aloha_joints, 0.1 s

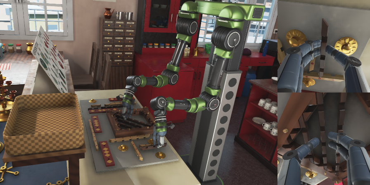R joints -23 12 89 17 -64 155, 553 8 74, 0 1 -100, -70 -72 0, 19, tips 0 -19 145, 12 18 146, -12 18 147. L joints 5 -1 101 -35 -95 -100, 452 302 44, 0 -9 -100, 0 100 -9, 6, tips 0 11 145, 12 -12 146, -12 -12 147. Torso joints 647. Base. Camera 961 1331 808, -31 -87 -37, -95 31 8
[0.081, -0.024, 1.766, -0.613, -1.667, -1.737, 0.05, 0.000, 0.011, 0.145, 0.012, -0.012, 0.146, -0.012, -0.012, 0.147, -0.394, 0.208, 1.554, 0.294, -1.118, 2.701, 0.15, 0.000, -0.019, 0.145, 0.012, 0.018, 0.146, -0.012, 0.018, 0.147, 0.647, 0.000, 0.000, 0.000]

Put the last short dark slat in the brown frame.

[0.081, -0.024, 1.766, -0.613, -1.666, -1.736, 0.00, 0.000, -0.006, 0.137, 0.012, 0.002, 0.141, -0.012, 0.004, 0.140, -0.374, 0.206, 1.562, 0.341, -1.144, 2.622, 0.15, 0.000, -0.019, 0.145, 0.012, 0.018, 0.146, -0.012, 0.017, 0.146, 0.647, 0.000, 0.000, 0.000]
